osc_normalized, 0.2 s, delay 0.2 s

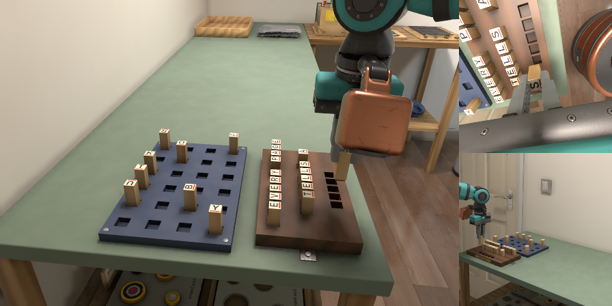R 597 240 105, 0 0 -100, -67 -74 0, 17. Camera 299 655 371, 72 -49 -49, -56 -83 1

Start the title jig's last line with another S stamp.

[-0.002, -0.001, -0.055, 0.000, 0.000, 0.000, 1.00]
